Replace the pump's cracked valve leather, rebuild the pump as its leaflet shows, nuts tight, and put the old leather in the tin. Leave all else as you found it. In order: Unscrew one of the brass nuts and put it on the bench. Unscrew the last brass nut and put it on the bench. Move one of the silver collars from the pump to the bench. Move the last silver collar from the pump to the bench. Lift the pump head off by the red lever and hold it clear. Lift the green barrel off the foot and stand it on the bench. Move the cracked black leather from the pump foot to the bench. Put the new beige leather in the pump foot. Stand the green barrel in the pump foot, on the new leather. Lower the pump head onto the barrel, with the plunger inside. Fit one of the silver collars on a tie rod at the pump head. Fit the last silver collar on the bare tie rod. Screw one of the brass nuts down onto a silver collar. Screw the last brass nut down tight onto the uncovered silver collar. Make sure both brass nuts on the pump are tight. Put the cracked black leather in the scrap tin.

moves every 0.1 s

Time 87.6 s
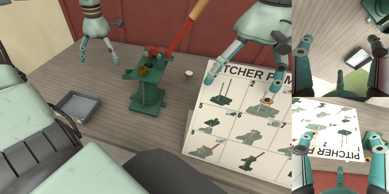C547 R555555320500600500423500563142t500418647i571541647m429541647e593513263 L454579380500600500577500437142t500582647i571459647m429459647e407514328 E540547

R500499498 L500498498
R500497498 L500497498
R500493498e498495502 L500493498e502495502
R500487498e498489502 L500487499e502489502
R500481498e499482502 L500479499e502481502
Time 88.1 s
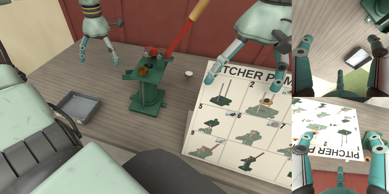C547 R555555320500600500423500563142t500418647i571541647m429541647e593512263 L454579380500600500577500437142t500582647i571459647m429459647e407514328 E540547

R500475498e498477502 L500474498e502476502
R500470498e497473501 L500469498e503472501
R500467498e496471501 L500467498e503471501
R500469498e497472501 L500469498e503472501
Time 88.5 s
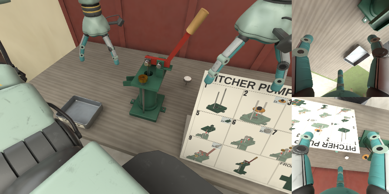C547 R555554320500600500423500563142t500418647i571541647m429541647e593512263 L455578380500600500577500437142t500582647i571459647m429459647e407513328 E540547

R500472499e498474502 L500471498e502474502
R500472499e498474502 L500471498e502473502
R500472499e498474502 L500471499e502473502
R500472498e499474502 L500472499e502473502
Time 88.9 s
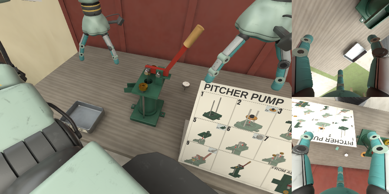C547 R555553320500600500423500563142t500418647i571541647m429541647e592511263 L455577380500600500577500437142t500582647i571459647m429459647e407513328 E540547

R500471498e498473501 L500471498e502472502
R500472498e499474502 L500472498e502473502
R500472498e499474502 L500471498e502473502
R500471498e498473502 L500471498e502473502
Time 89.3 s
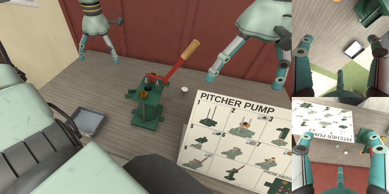C547 R555553320500600500423500563142t500418647i571541647m429541647e593512263 L455578380500600500577500437142t500582647i571459647m429459647e407513328 E540547

R500471498e498473502 L500471498e502473502
R500470498e498472501 L500470498e502472502
R500472498e499473502 L500470498e502472502
R500471498e499473502 L500470498e502471502
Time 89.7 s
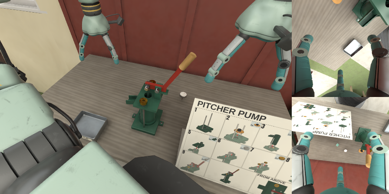C547 R555553320500600500423500563142t500418647i571541647m429541647e592511263 L455577380500600500577500437142t500582647i571459647m429459647e407513328 E540547

R501471498e499472502 L500470498e502471502
R500471498e499473502 L500472498e502472502
R500475498e500476502 L500475498e502474503
R500481498e501482503 L500481498e501480503
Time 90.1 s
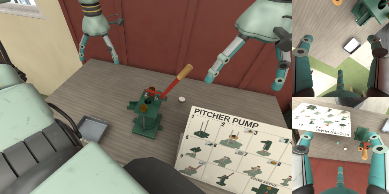C547 R555554320500600500423500563142t500418647i571541647m429541647e593512263 L455578380500600500577500437142t500582647i571459647m429459647e407513328 E540547

R500489498e500489503 L500488498
hold
hold
hold
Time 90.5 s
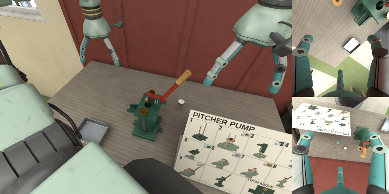C547 R555556320500600500423500563142t500418647i571541647m429541647e593513263 L455580380500600500577500437142t500582647i571459647m429459647e407515328 E540547

hold
hold
hold
hold
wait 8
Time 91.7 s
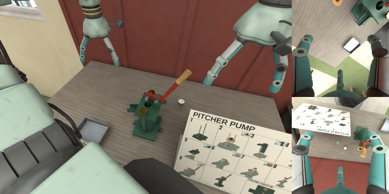C547 R555555320500600500423500563142t500418647i571541647m429541647e593513263 L455579380500600500577500437142t500582647i571459647m429459647e407514328 E540547

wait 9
E492501
E472503
E450505
E441505
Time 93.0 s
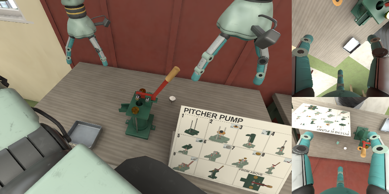C548 R544555326500600500416500554142t500418647i571541647m429541647e589513273 L438579374500600500584500446142t500582647i571459647m429459647e397514317 E533547

E453504
hold
hold
hold
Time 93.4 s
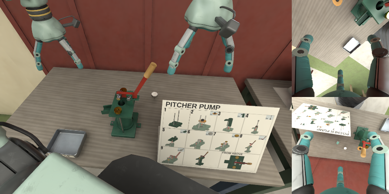C548 R532555331500600500410500543142t500418647i571541647m429541647e582512284 L420579365500600500590500457142t500582647i571459647m429459647e386514303 E526548

hold
L500498498
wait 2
B497505500
B492514499
B486525498
